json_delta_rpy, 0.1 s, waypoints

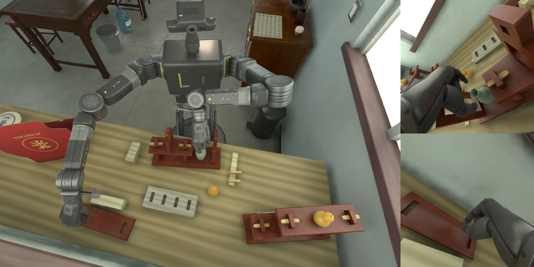R 714 -451 81, 0 0 -100, 96 -28 0, 0, tips 15 42 123, 17 54 126, 7 44 68, -10 41 60, -21 40 55. L 421 29 168, 1 17 -99, -100 8 0, 35, tips 16 -12 124, 15 -81 125, 6 -43 74, -10 -41 66, -21 -39 59. Base. Camera 827 25 947, -51 0 -86, 2 100 -1

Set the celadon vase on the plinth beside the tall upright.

{"right": {"position": {"x": -0.8, "y": -0.9, "z": 0.0}, "rotation": {"roll": -0.1, "pitch": -0.2, "yaw": -0.4}, "thumb": {"thumb_x": 0.7, "thumb_y": 3.5, "thumb_z": -1.2}, "index": {"index_x": 0.4, "index_y": -2.9, "index_z": -0.9}, "middle": {"middle_x": 0.0, "middle_y": 0.0, "middle_z": 0.6}, "ring": {"ring_x": -0.1, "ring_y": 0.2, "ring_z": -0.2}, "little": {"little_x": 0.2, "little_y": -0.7, "little_z": 0.2}}, "left": {"position": {"x": 0.0, "y": 0.0, "z": -28.0}, "grip": 0.36, "thumb": {"thumb_x": 0.1, "thumb_y": -0.1, "thumb_z": 0.0}, "index": {"index_x": 0.0, "index_y": -0.2, "index_z": 0.0}, "middle": {"middle_x": 0.0, "middle_y": 0.6, "middle_z": -0.9}, "ring": {"ring_x": 0.0, "ring_y": 0.0, "ring_z": 0.1}, "little": {"little_x": -0.5, "little_y": 0.0, "little_z": 0.0}}, "base": {"forward": 0.3, "left": 0.2, "turn_left": 0.0}}
